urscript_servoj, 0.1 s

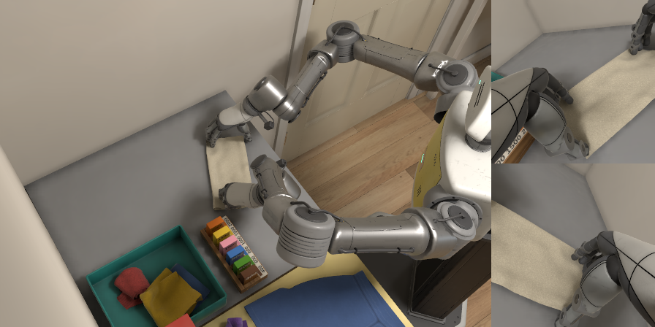R joints 63 40 -64 107 45 -73 61, 677 -48 20, -5 2 -100, 94 33 -4, 98, tips 9 -5 134, 25 108 136, 7 110 135, -12 108 131. L joints 108 54 -118 114 -131 46 -59, 601 140 21, 5 -23 -97, -98 -18 -1, 47, tips 11 -7 134, 16 -94 135, 7 -47 80, -11 -43 71. Torso joints 577. Base. Camera 452 919 1504, 9 -52 -85, -96 -26 6
servoj([1.1003, 0.7047, -1.1195, 1.8723, 0.7815, -1.2746, 1.0593]) # right
rq_move(13) # right
set_thumb([0.009, -0.005, 0.134]) # right
set_index([0.025, 0.108, 0.136]) # right
set_middle([0.007, 0.110, 0.135]) # right
set_ring([-0.012, 0.108, 0.131]) # right
servoj([1.8767, 0.9468, -2.0607, 1.9952, -2.2778, 0.7961, -1.0341]) # left
rq_move(138) # left
set_thumb([0.011, -0.007, 0.134]) # left
set_index([0.016, -0.094, 0.135]) # left
set_middle([0.007, -0.047, 0.080]) # left
set_ring([-0.011, -0.043, 0.071]) # left
set_torso([0.577])
set_base([0.000, 0.000, 0.0000])

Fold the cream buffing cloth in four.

servoj([1.1030, 0.7079, -1.1153, 1.8759, 0.7932, -1.2798, 1.0580]) # right
rq_move(8) # right
set_thumb([0.009, -0.006, 0.134]) # right
set_middle([0.006, 0.112, 0.135]) # right
set_ring([-0.011, 0.109, 0.131]) # right
servoj([1.9262, 0.9468, -2.1234, 1.9135, -2.0625, 0.6644, -1.2159]) # left
set_thumb([0.011, -0.007, 0.133]) # left
set_index([0.016, -0.095, 0.135]) # left
set_base([0.000, 0.000, 0.0004])
